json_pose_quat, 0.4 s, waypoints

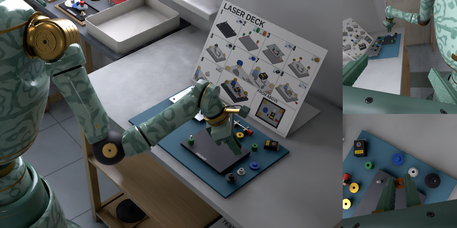R 176 -719 81, 10 -47 -88, -98 -20 0, 17. L 391 42 256, -40 -89 -22, -80 45 -39, 110. Base. Camera -965 -903 1195, 72 24 -65, 32 -95 0
{"right": {"position": [0.176, -0.719, 0.081], "rotation": [0.155, 0.752, -0.612, 0.190], "gripper": 0.017}, "left": {"position": [0.391, 0.042, 0.256], "rotation": [0.444, 0.283, -0.727, 0.441], "gripper": 0.110}, "base": [0.000, 0.000, 0.000]}

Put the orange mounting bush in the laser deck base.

{"right": {"position": [0.225, -0.720, 0.079], "rotation": [0.141, 0.782, -0.574, 0.199], "gripper": 0.000}, "left": {"position": [0.392, 0.042, 0.256]}}
